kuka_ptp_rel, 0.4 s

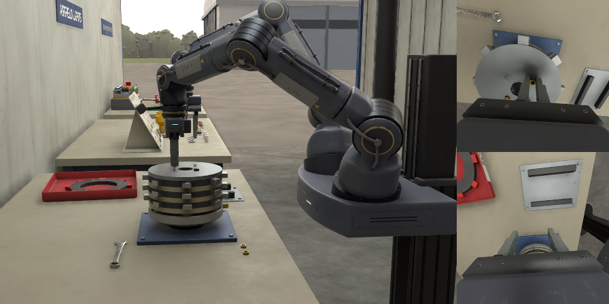R joints 9 26 4 90 -24 64 -85, 490 -298 1041, 0 0 -100, -100 0 0, 62. L joints -18 61 29 67 -43 75 -122, 518 -77 1002, 0 0 -100, 5 -100 0, 12. Torso joints 571. Base. Camera 516 1374 1289, -10 -98 -18, -100 10 0

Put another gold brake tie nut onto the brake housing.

L: PTP_REL {A1 0.05, A2 0.16, A3 0.16, A4 -0.22, A5 -0.06, A6 0.25, A7 -1.85}
L: GRIP(27.4)
